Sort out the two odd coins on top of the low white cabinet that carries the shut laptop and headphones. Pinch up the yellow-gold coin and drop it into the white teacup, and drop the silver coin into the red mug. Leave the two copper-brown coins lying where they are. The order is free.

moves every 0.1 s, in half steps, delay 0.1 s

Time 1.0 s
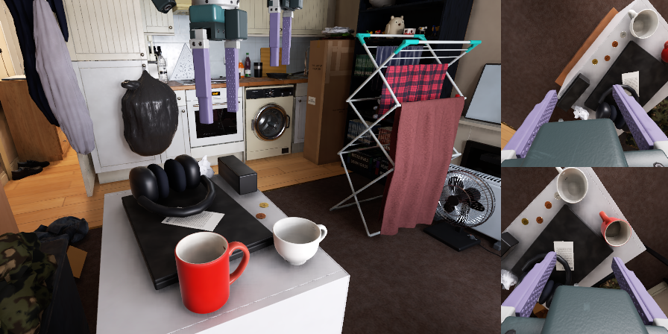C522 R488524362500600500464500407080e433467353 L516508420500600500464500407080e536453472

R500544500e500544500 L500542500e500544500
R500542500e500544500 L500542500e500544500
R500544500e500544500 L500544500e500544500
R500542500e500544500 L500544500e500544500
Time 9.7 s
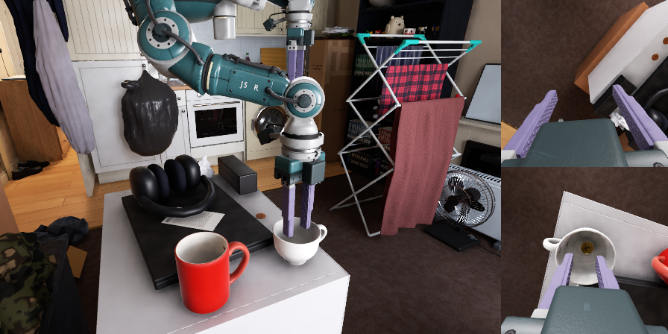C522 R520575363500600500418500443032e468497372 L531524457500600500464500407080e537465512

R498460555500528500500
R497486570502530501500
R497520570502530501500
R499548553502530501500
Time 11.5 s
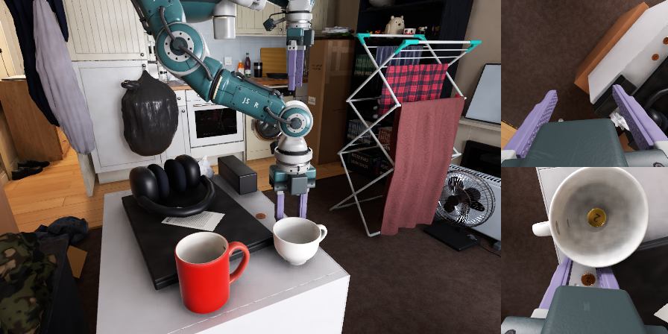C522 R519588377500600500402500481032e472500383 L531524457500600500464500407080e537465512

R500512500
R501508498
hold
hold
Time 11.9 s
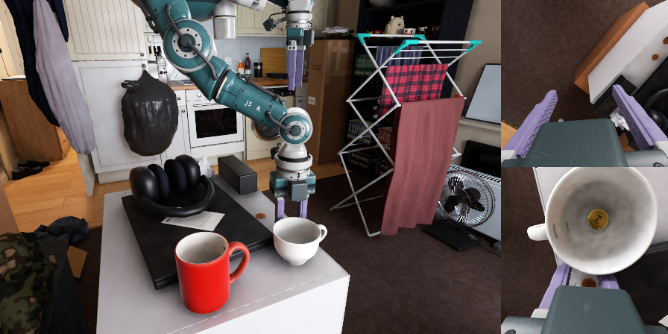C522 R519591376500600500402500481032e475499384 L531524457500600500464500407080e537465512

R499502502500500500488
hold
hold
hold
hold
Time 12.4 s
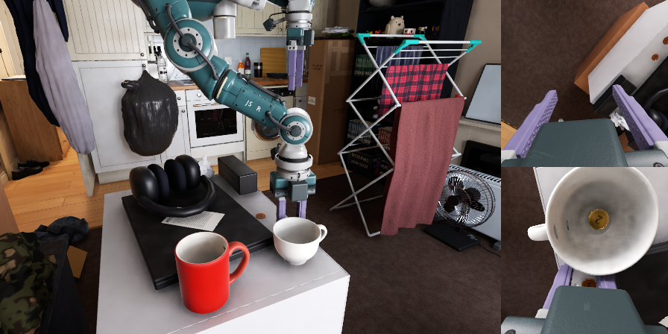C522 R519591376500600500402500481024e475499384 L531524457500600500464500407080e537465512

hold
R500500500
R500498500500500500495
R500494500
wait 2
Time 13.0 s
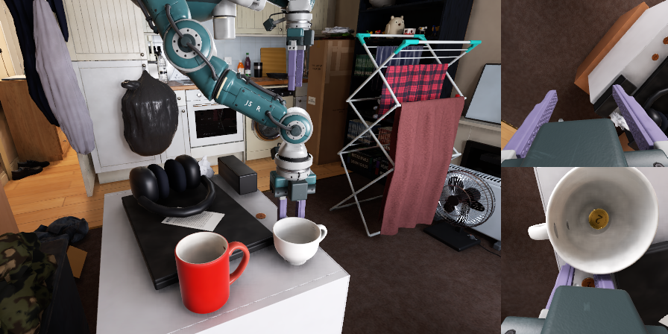C522 R519591377500600500402500481023e474499384 L531524457500600500464500407080e537465512

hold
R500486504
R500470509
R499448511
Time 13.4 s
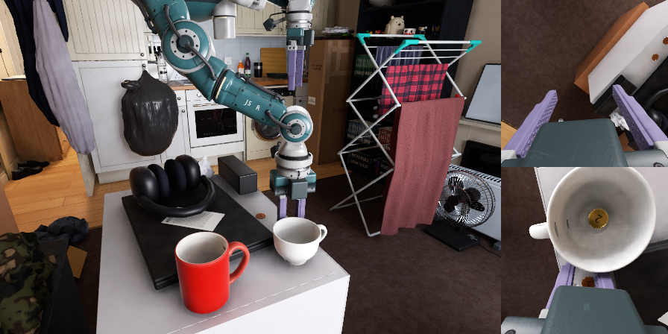C522 R519589377500600500402500481023e473499384 L531524457500600500464500407080e537465512

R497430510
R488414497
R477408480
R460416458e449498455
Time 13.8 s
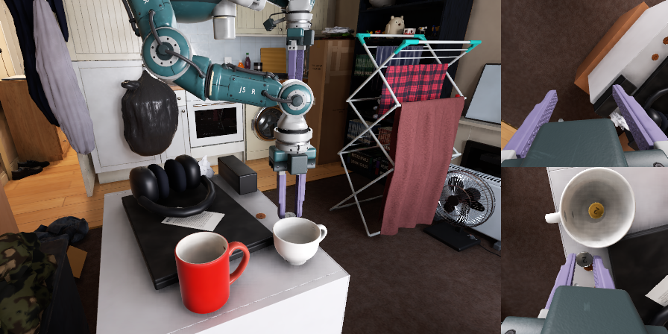C522 R519576378500600500402500481024e465502381 L531524457500600500464500407080e537465512

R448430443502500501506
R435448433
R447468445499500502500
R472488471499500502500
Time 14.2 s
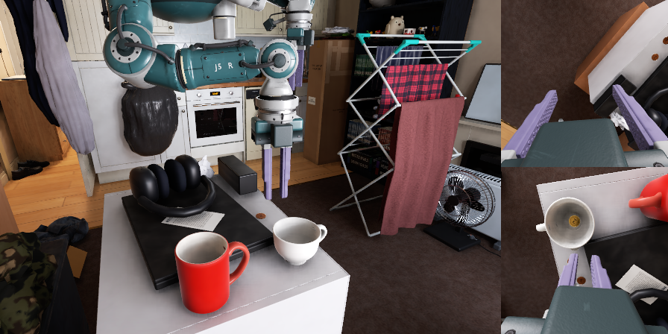C522 R509562368501600500402501481018e453501372 L531524457500600500464500407080e537465512

hold
hold
R514506516500512500511
R528516534500522500500
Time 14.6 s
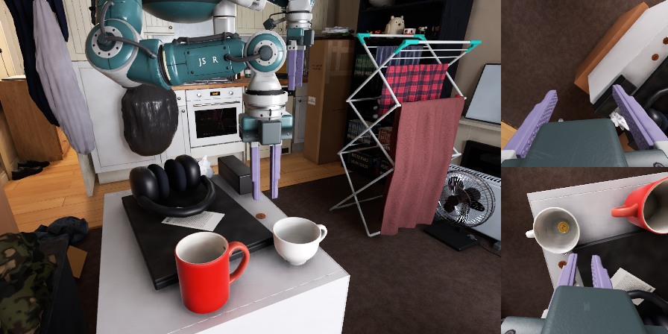C522 R505560365500600500402500481020e450500370 L531524457500600500464500407080e537465512

R541532549500528500500
R546546551500530500500
R543560550500530500500
R536570540500530500500
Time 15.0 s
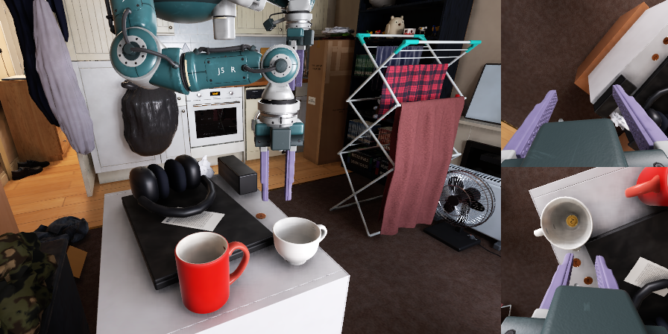C522 R512566373500600500400500499031e457503378 L531524457500600500464500407080e537465512

R522574524500530500500
R511570514498528499500
R501556503499522497500
R497538496499514497500
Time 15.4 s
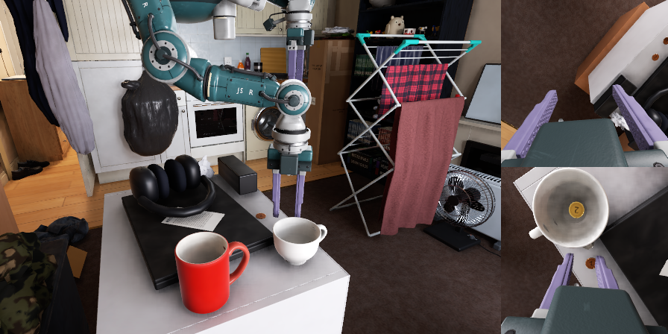C522 R517580379499600500402499519031e466503385 L531524457500600500464500407080e537465512

R496520494
R499508497500502500500
hold
hold
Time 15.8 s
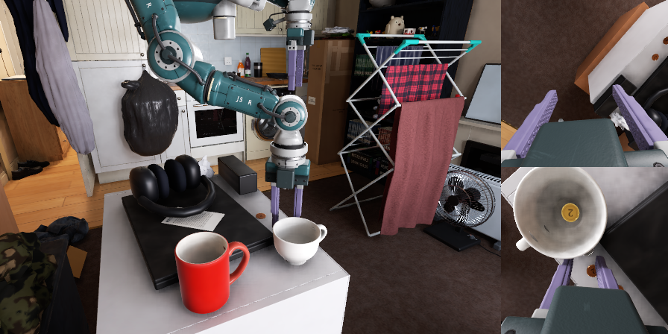C522 R517585378500600500403500525031e467502386 L531524457500600500464500407080e537465512

hold
R497510496
R496520494
R496524494
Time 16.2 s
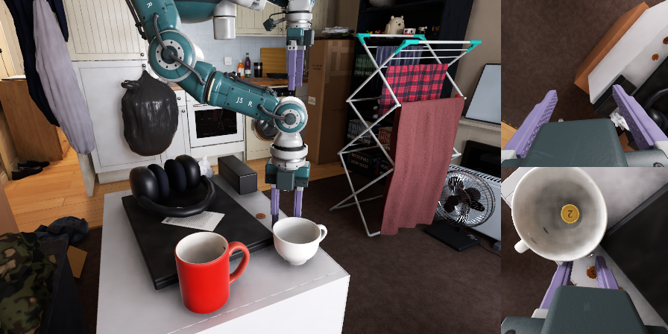C522 R517587378500600500403500525031e468502386 L531524457500600500464500407080e537465512

R497520496
R498516499
R501510498
hold
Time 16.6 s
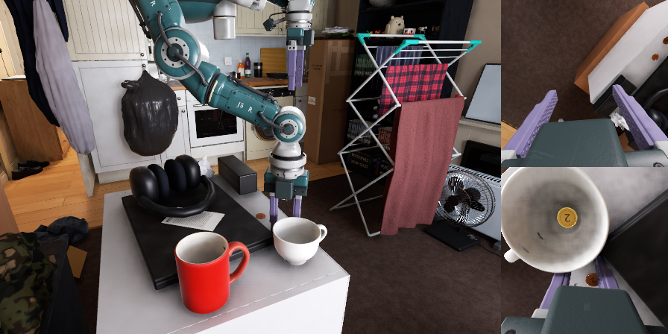C522 R516591377500600500403500525031e470501386 L531524457500600500464500407080e537465512

R500502500
hold
R500500500500500500489
R500500500
hold
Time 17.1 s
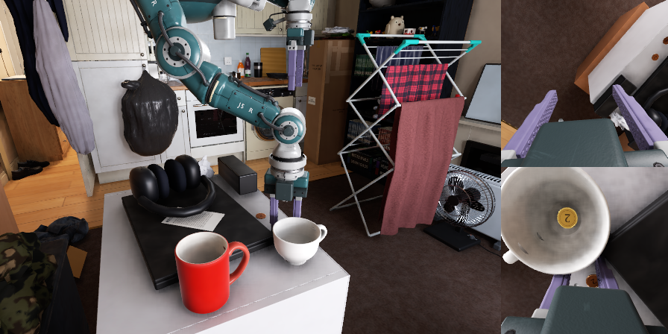C522 R516591377500600500403500525030e471501386 L531524457500600500464500407080e537465512

hold
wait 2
R500498500500500500495
R499494502
R499494502
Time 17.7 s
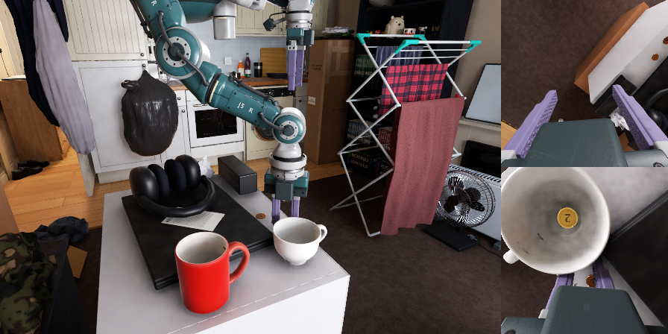C522 R517591377500600500403500525023e470501386 L531524457500600500464500407080e537465512

hold
hold
R500486504
R500468509
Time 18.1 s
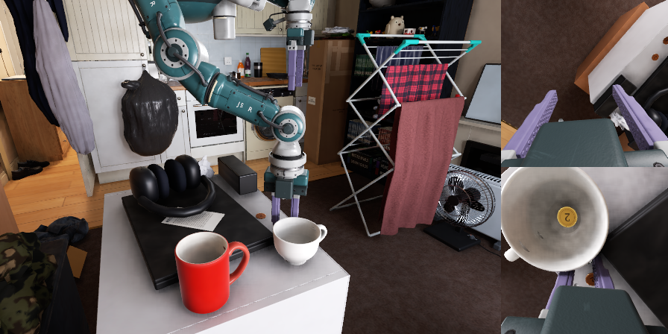C522 R516590377500600500403500525023e470502386 L531524457500600500464500407080e537465512

R501444512
R496426507
R485412490e456508481
R467408468e450504467
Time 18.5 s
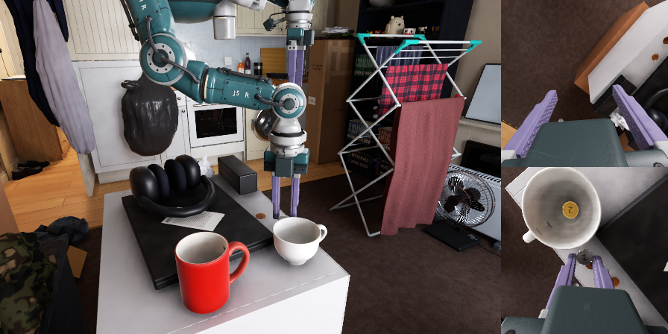C522 R516578379500600500403500525023e464504386 L531524457500600500464500407080e537465512

R449422444
R437442429
R429462418
R424474414
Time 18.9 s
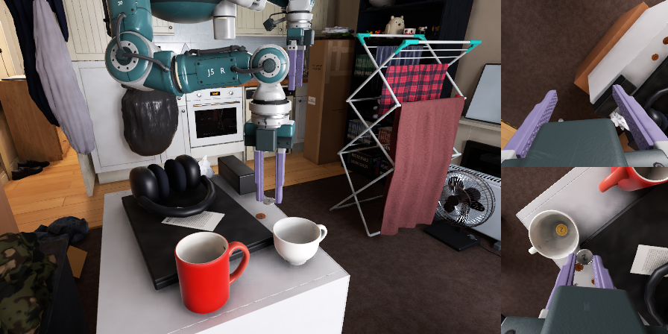C522 R506564368500600500403500525023e453504379 L531524457500600500464500407080e537465512

R423486411
R425496412
R431504418
R438506427
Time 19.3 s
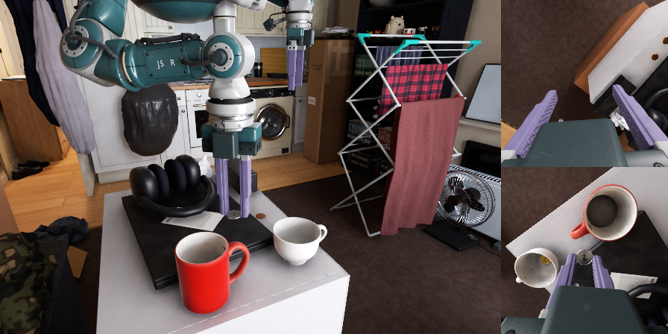C522 R491561350500600500403500525023e440500371 L531524457500600500464500407080e537465512

R448508441
R461510457
R479508474
hold
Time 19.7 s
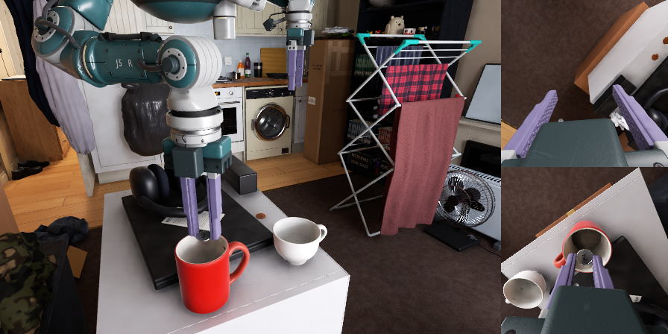C522 R481563339500600500403500525023e434497367 L531524457500600500464500407080e537465512

hold
hold
R502518501
R502534501
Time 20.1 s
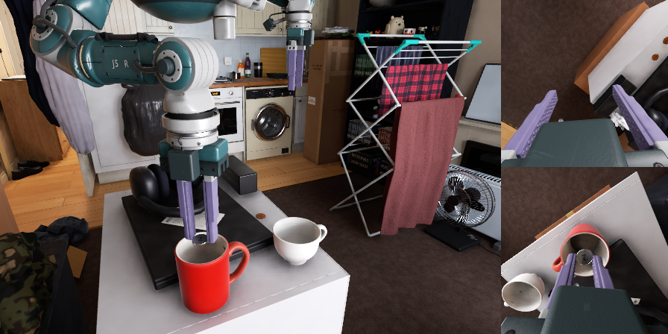C522 R481563339500600500403500525023e433496366 L531524457500600500464500407080e537465512

R502538501
R502530501498500499510
R500518500500500500508
hold
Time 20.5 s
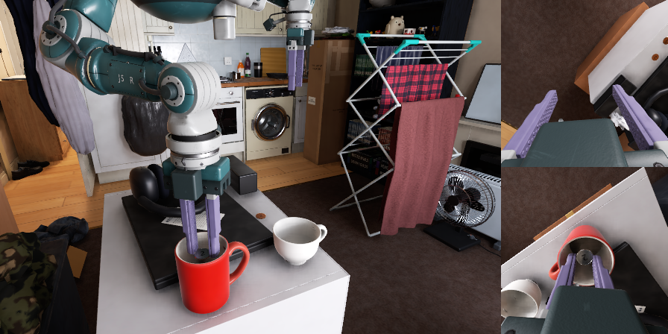C522 R481570339500600500403500525023e435497368 L531524457500600500464500407080e537465512

hold
hold
R500500500
hold
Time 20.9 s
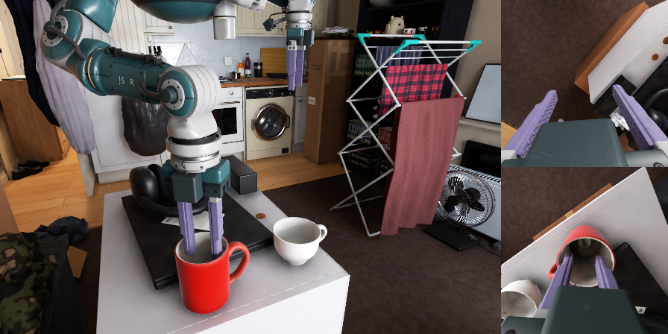C522 R481571339500600500403500525031e436498368 L531524457500600500464500407080e537465512

hold
R500476500
R500448500500500500540
R500416500500500500540e476480481
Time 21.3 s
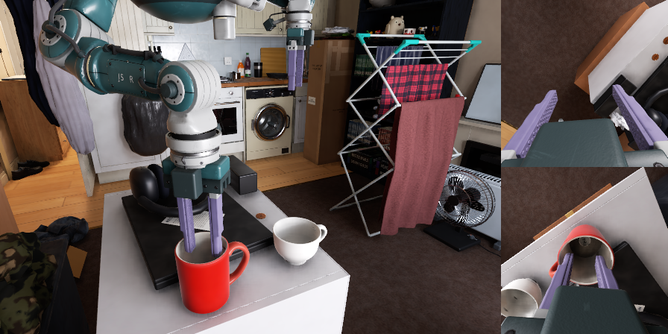C522 R481567339500600500403500525031e435497367 L531524457500600500464500407080e537465512

R500398500500500500540
R500384500500500500540
R500386500500500500535e487464458
R500404500e488456452
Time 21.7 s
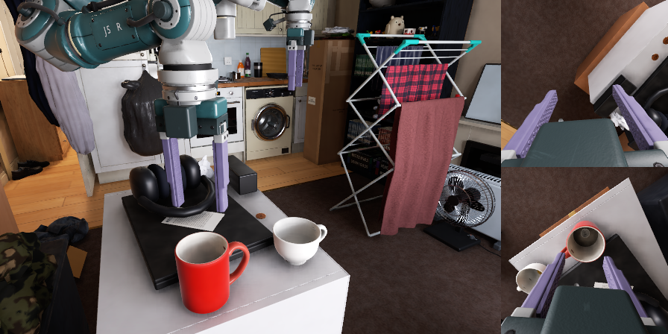C522 R481547339500600499403501525059e431493363 L531524457500600500464500407080e537465512

R498428499e492458458
R499460502e496474476
R499484502
hold
